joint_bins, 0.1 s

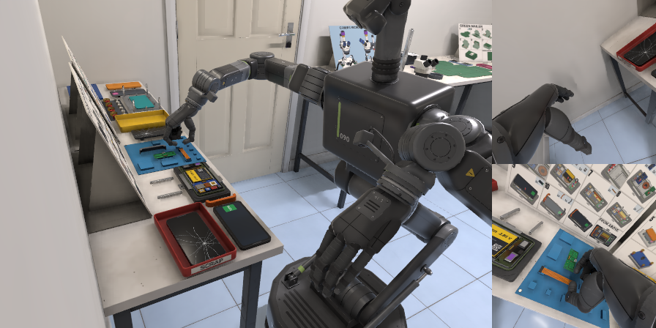R joints 124 95 -116 119 -108 53 -142, 449 -415 826, 2 15 -99, 99 -10 0, 8, tips 17 31 106, 18 64 108, 7 44 74, -10 40 66, -22 39 59. L joints 69 68 -32 127 68 -96 47, 453 301 939, 0 0 -100, -100 0 0, 96, tips 15 12 123, 21 -106 124, 4 -106 125, -13 -107 122, -28 -104 102. Torso joints 171. Base. Camera 815 553 1341, -47 -73 -49, -85 52 6

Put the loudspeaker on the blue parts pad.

125 116 129 135 115 134 151 34 128 128 128 128 128 128 128 128 128 128 128 128 128 128 128 128 128 128 128 128 128 128 255 128 128 128 128 128 128 128 128 128 128 128 128 128 128 128 128 128 128 128
